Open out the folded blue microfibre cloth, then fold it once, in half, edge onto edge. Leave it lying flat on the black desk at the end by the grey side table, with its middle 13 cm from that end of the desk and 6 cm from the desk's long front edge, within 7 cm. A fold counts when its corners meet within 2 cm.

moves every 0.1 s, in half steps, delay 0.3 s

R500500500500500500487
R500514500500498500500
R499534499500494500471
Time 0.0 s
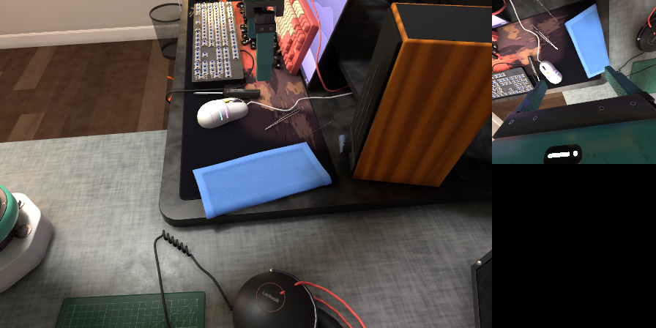C549 R503569361500600500509500400110

R499564499500490500500
R499588499500486500476
R499610496500484500500
R497622494500482500479
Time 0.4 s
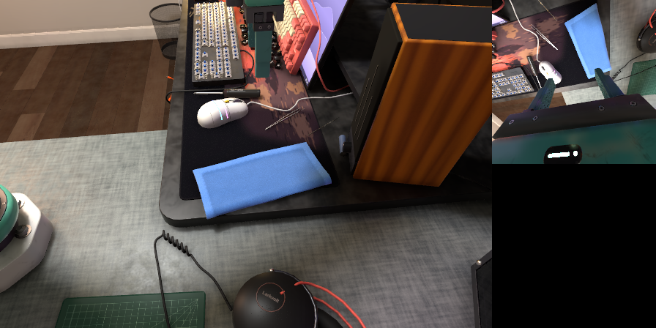C549 R503573361500600500512500401075

R496628493500482500500
R493630490500482500493
R490626484500484500500
R488618476500488500500
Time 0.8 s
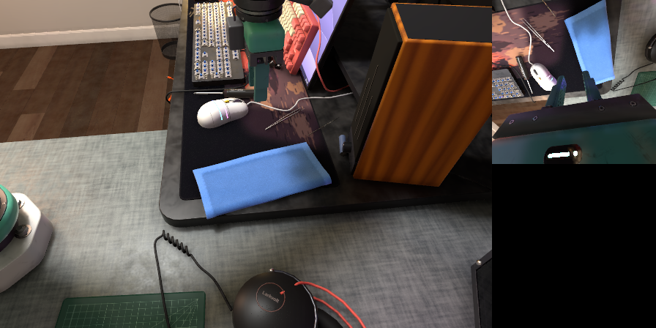C549 R503593361500600500522500402026

R486602471500492500500
R485582470
R486556477
R492532486
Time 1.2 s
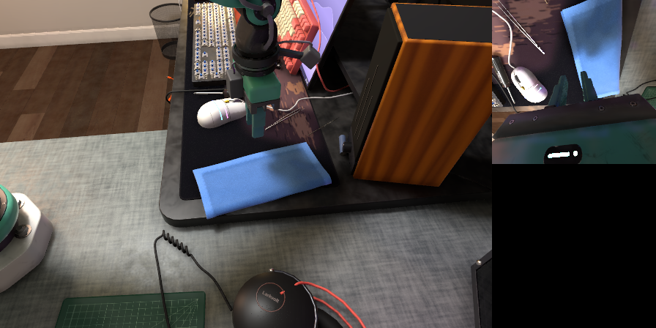C549 R501609358500600500527500404026

hold
hold
hold
R500502500
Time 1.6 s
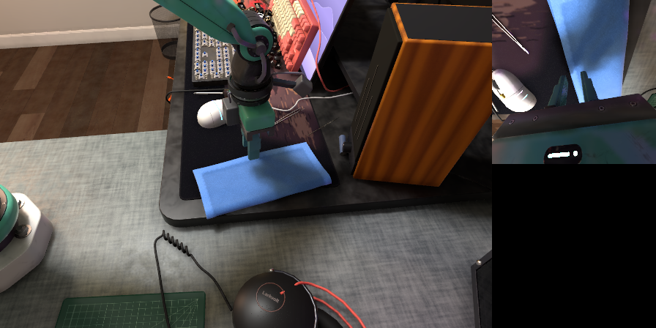C549 R500616355500600500528500404026

R499510499
R496520498
R496528498500498500500
R497530500
R499524499
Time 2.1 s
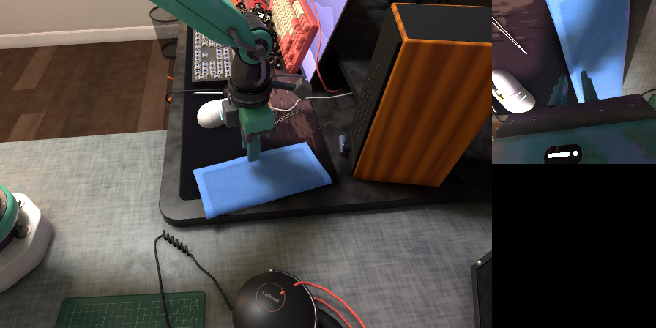C549 R500617355500600500528500404026

R500518500
hold
hold
hold
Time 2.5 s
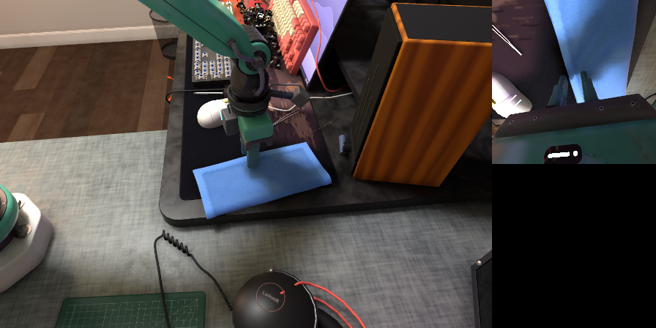C549 R499621355500600500529500404026

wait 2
R480502502500512500500
R462502503500524500500
R439502506500536500500
R428502508500542500500
R423502515500544500500
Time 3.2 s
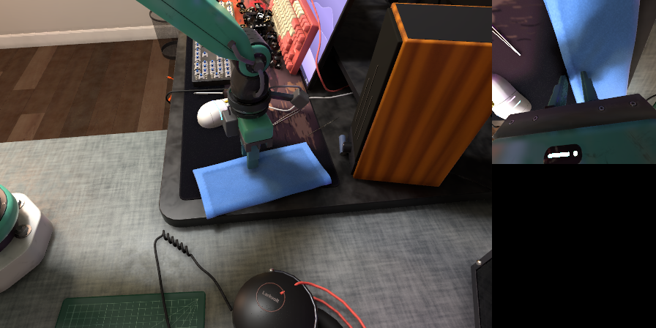C549 R498621355500600500527500404026

R426502527500540500500
R442502547
R463502566499510501500
R483502575499496501500
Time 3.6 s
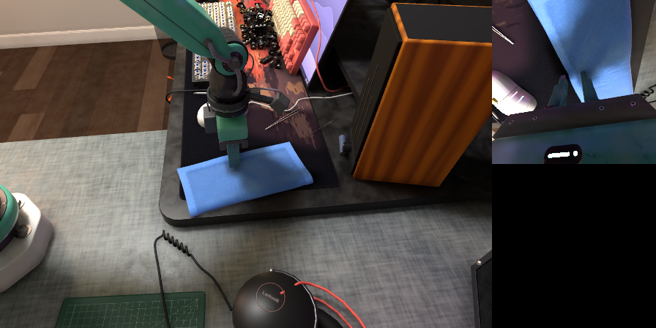C549 R488621356501600500506500400026

R496502571499490501500
R500502552500490500500
hold
hold
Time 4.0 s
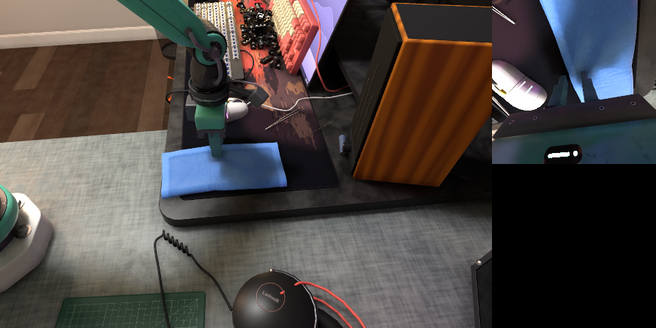C549 R483621365500600500500500400026

hold
hold
hold
R500502508
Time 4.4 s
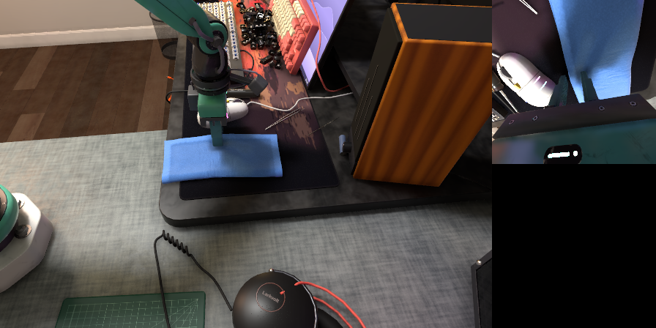C549 R483621370500600500504500400026

R500500511500500500492
R500500511
R500500506500500500483
hold
hold
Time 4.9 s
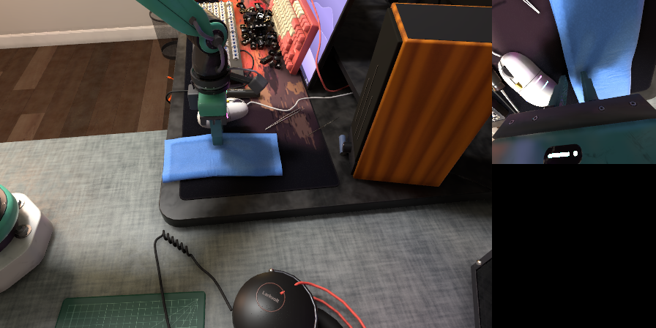C549 R483621371500600500504500400019

R501502499500500500495
R501502499500500500495
hold
hold
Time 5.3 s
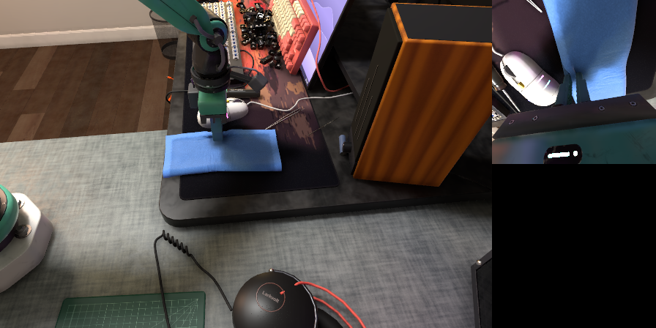C549 R483621371500600500504500400007

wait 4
R500478489
R502458473
R504448444
R505456415
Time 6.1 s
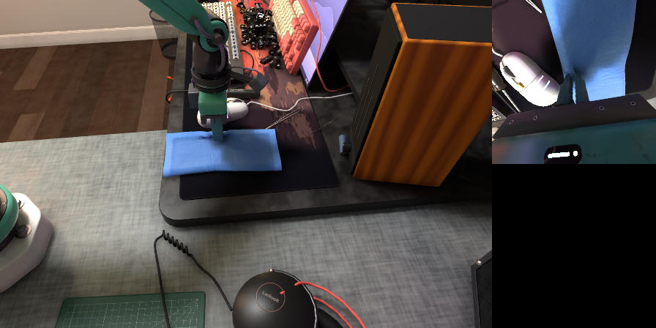C549 R483620371500600500504500400007

R505478393500498500500
R505500381
R504518377
R505530378
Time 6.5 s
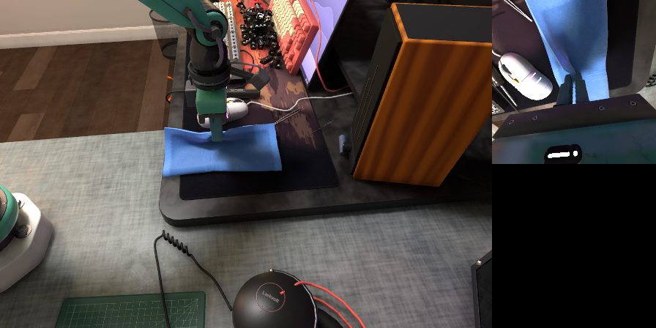C549 R484614358500600500504500400007

R505530378
R507526380
R505520393500498500500
R503514411500498500509
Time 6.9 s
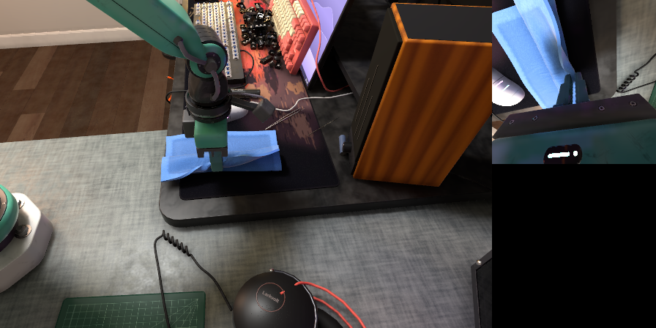C549 R485617342500600500505500400007

R501510441
hold
hold
R500500497500500500509
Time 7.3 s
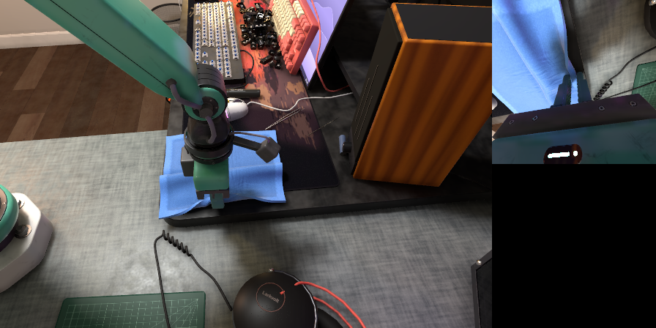C549 R485620327500600500506500400016

hold
R500496500
R500484500
R500474500
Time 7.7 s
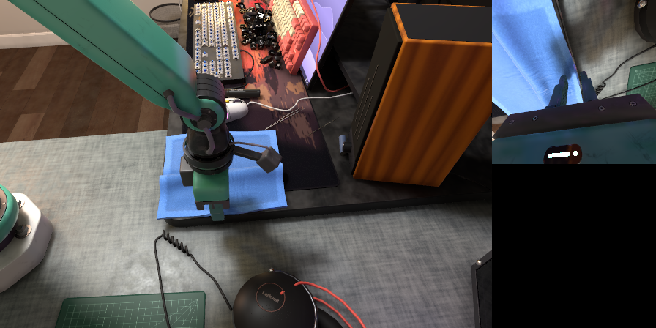C549 R485620325500600500506500400025

R500474500
hold
hold
hold
hold
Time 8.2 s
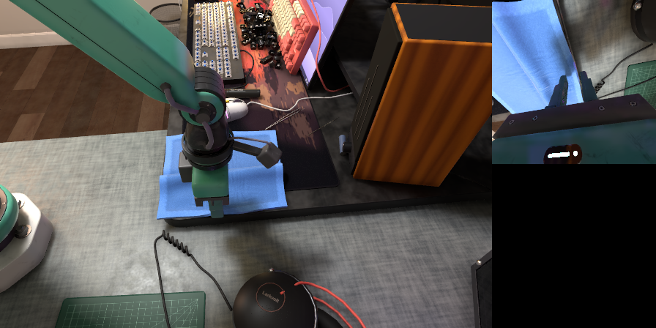C549 R485617325500600500506500400025

R501512499
R501524499
R501536499
R500538500
R500530500
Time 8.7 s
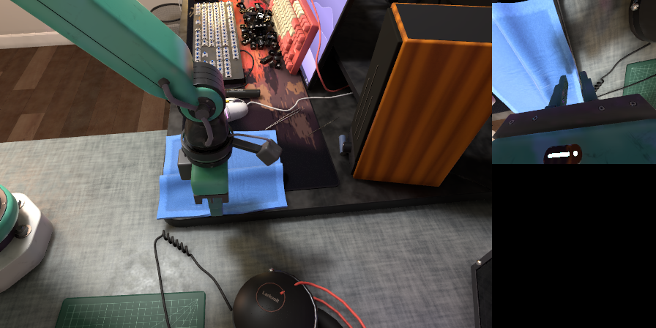C549 R485617325500600500506500400025

R499520501500500500492
R500512503
R500506506500500500484
R498504507
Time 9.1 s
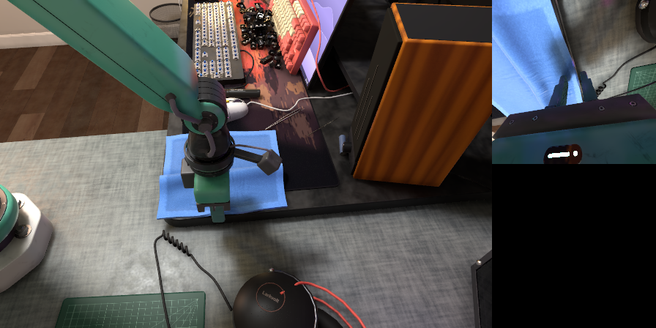C549 R485623325500600500506500400025

R497504508500500500495
R498504510
hold
hold
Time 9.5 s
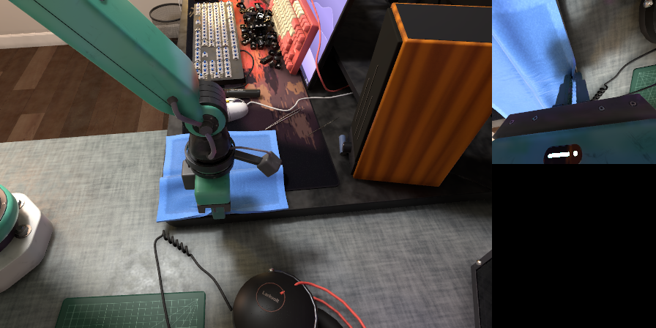C549 R486622326500600500506500400003

hold
R497506503500502500490
hold
hold
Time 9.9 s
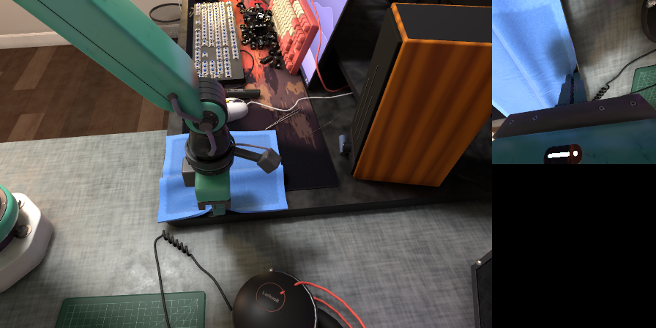C549 R486622327500600500506500400003

hold
R495482513
R494458528
R494442561
R494438592
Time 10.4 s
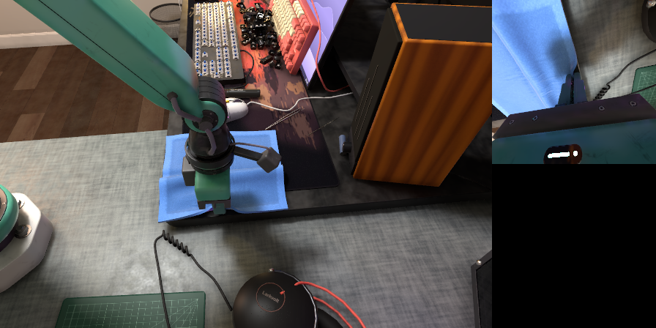C549 R486622327501600500505500400003

R493448617
R493462631
R494476639
R493488640
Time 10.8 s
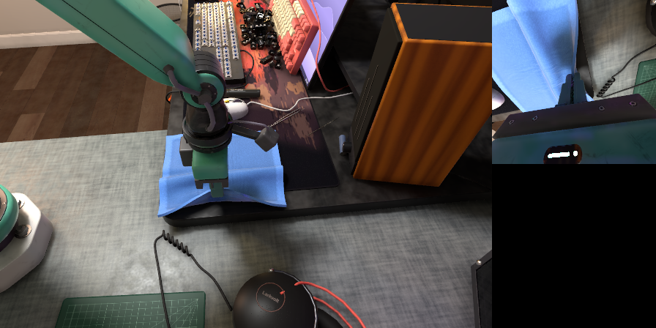C549 R485615336500600500505500400003

R491504638
R492522633
R492544607
R496556576
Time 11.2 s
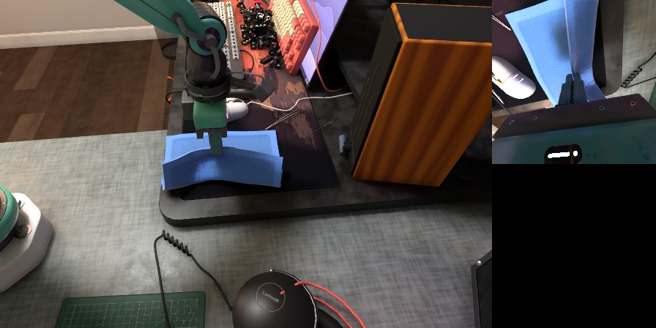C549 R484611357500600500505500400003

R498546544
hold
R500512508
hold
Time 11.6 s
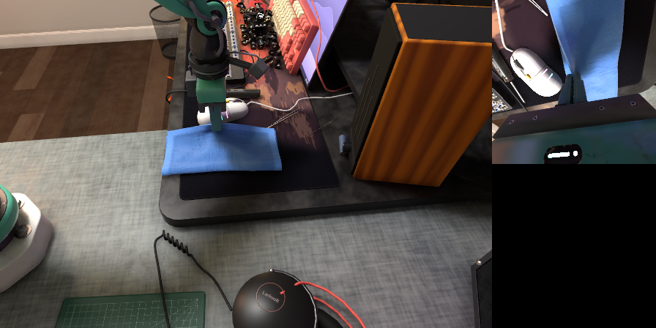C549 R483617373500600500505500400003

hold
hold
R500500500500498500510
R500500500500498500509
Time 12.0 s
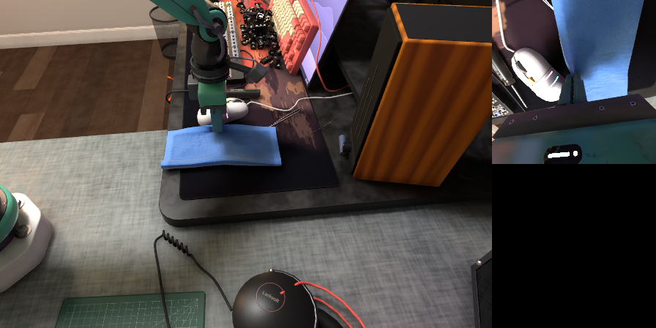C549 R483619375500600500505500400003

hold
hold
R500500500500500500506
R500498500
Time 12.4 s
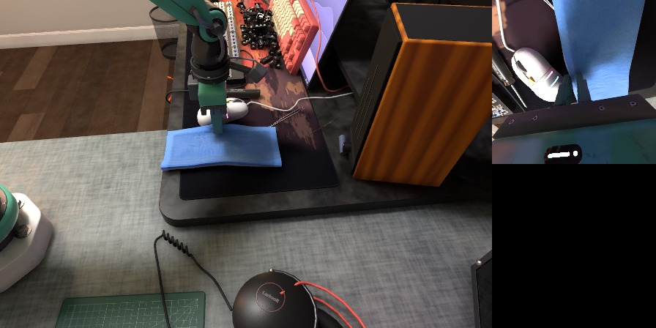C549 R483619375500600500506500400012

R500496500
R500484500
R500472497500500500506
R499456493
R495444486500500500522
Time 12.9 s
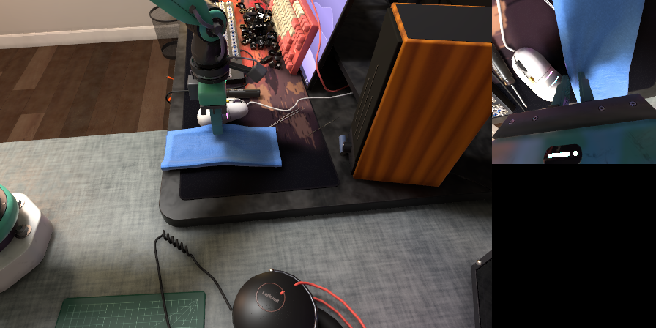C549 R483618375500600500506500400018

R485430476
R474422467500498500525
R464420460
R458422457499496501527
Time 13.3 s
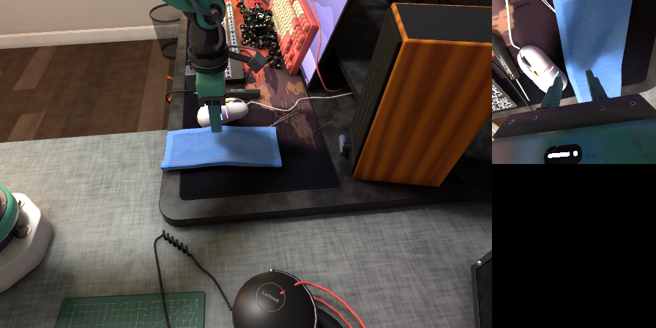C549 R482611373500600500506500400046

R457426455499496501500
R457430458499496501519
R460438461500496500500
R465446467
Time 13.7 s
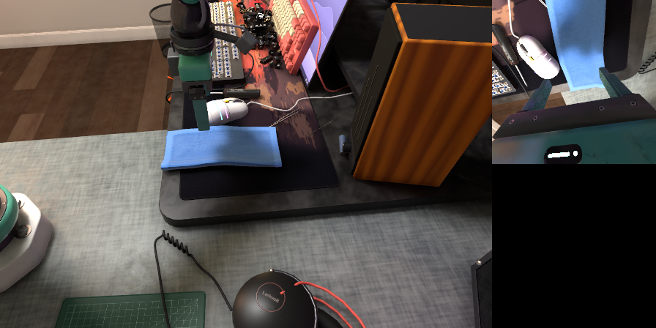C549 R476599367500600500507500400094

R478464477
R488480487
hold
hold
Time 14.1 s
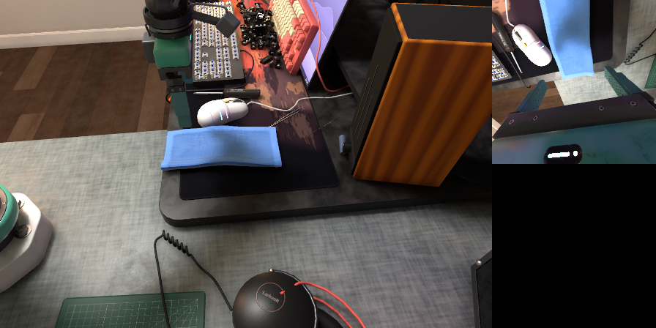C549 R471590361501600500509500400110

hold
hold
hold
hold
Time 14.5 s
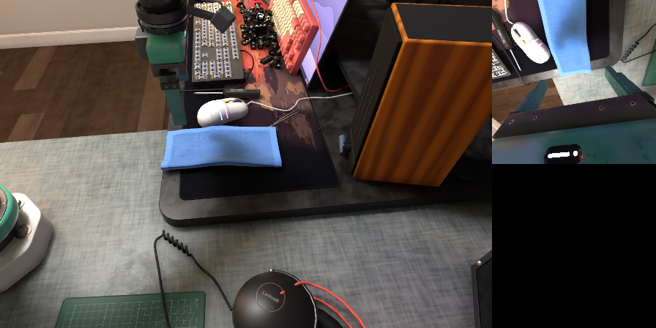C549 R470589361500600500509500400110

hold
hold
hold
hold
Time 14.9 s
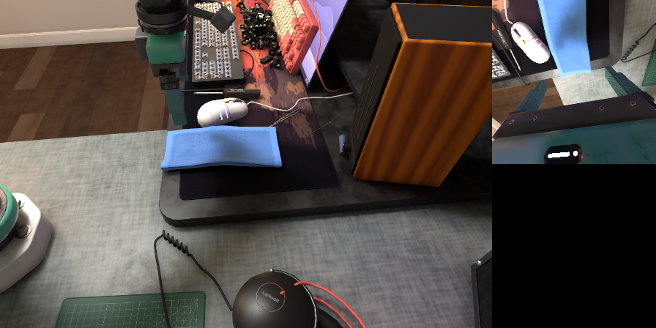C549 R470589361500600500509500400110

hold
hold
hold
hold
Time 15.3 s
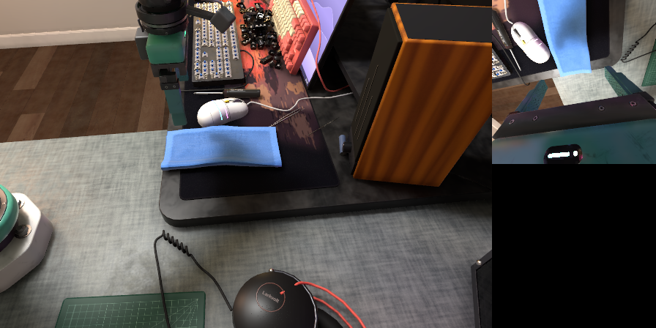C549 R470589361500600500509500400110

done
